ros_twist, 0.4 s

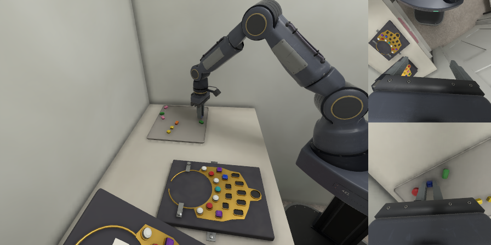R 176 -681 22, 0 0 -100, 95 30 0, 15. L 376 31 467, 0 0 -100, 0 100 0, 110. Base. Camera 722 -117 518, -50 -65 -57, -77 64 -5

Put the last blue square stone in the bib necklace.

right_twist: {linear: {x: 0.018, y: 0.024, z: 0.056}, angular: {x: 0.00, y: -0.02, z: 0.02}}
right_gripper: {position: 0.000}
left_twist: {linear: {x: 0.000, y: 0.000, z: 0.000}, angular: {x: 0.00, y: 0.00, z: 0.00}}
left_gripper: {position: 0.110}
cmd_vel: {linear: {x: 0.000, y: 0.000}, angular: {z: 0.000}}
